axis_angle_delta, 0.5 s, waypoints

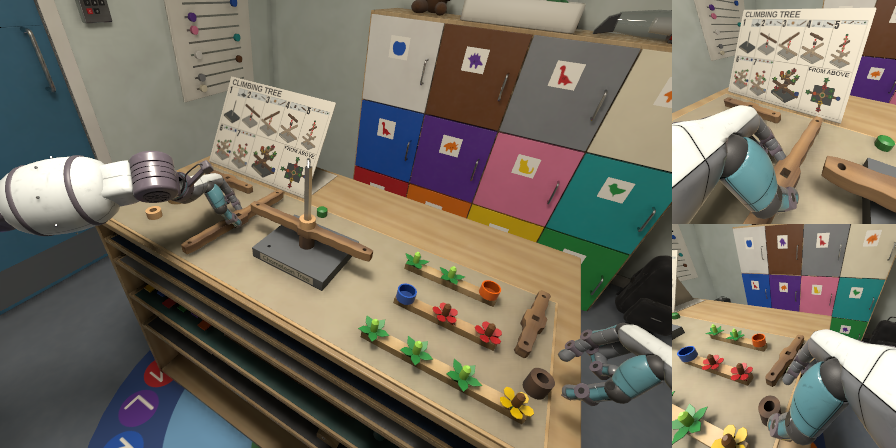R 731 -484 84, -3 53 -85, 100 4 -1, 31, tips 22 23 153, 22 93 155, 8 54 93. L 823 292 43, 33 -42 -85, -78 -62 0, 25, tips 21 -27 153, 22 -89 155, 9 -54 82. Base. Camera 277 -255 572, 73 34 -59, 46 -88 7

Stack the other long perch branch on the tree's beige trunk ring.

right position: 0.0 0.0 0.0; gripper: 3.1; thumb: 0.0 0.0 0.0; index: 0.0 0.0 0.0; middle: 0.0 0.0 0.1
left position: -0.8 -4.2 9.5; rotation: -0.06 -0.21 0.97 0.6; gripper: 1.0; thumb: 0.2 -2.3 -0.5; index: 0.3 2.3 -0.5; middle: 0.0 -0.2 -0.3
base: 0.0 0.0 0.0
